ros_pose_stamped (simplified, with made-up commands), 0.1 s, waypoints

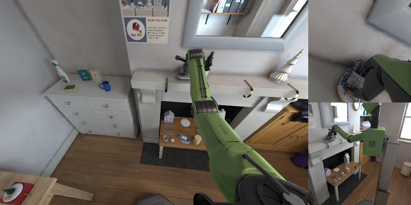R 746 -397 798, 21 2 -98, 79 -60 16, 29, tips 14 31 125, 23 75 125, 6 75 125, -11 43 55. Base. Head -14 45. Camera 131 -21 1190, 69 -17 -71, -25 -97 0
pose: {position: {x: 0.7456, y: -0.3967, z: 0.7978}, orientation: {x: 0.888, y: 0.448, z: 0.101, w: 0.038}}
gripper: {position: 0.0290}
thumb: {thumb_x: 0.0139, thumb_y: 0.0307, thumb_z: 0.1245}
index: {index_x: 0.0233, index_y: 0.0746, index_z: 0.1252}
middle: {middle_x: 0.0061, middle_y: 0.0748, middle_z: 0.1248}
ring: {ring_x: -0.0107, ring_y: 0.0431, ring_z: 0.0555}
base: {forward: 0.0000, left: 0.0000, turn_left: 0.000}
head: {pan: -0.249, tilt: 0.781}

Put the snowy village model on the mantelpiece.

pose: {position: {x: 0.7435, y: -0.3985, z: 0.7906}, orientation: {x: 0.886, y: 0.449, z: 0.108, w: 0.049}}
gripper: {position: 0.0144}
thumb: {thumb_x: 0.0185, thumb_y: 0.0666, thumb_z: 0.1076}
index: {index_x: 0.0215, index_y: 0.0559, index_z: 0.1205}
middle: {middle_x: 0.0064, middle_y: 0.0575, middle_z: 0.1181}
ring: {ring_x: -0.0107, ring_y: 0.0431, ring_z: 0.0554}
base: {forward: 0.0003, left: 0.0000, turn_left: 0.000}
head: {pan: -0.248, tilt: 0.779}
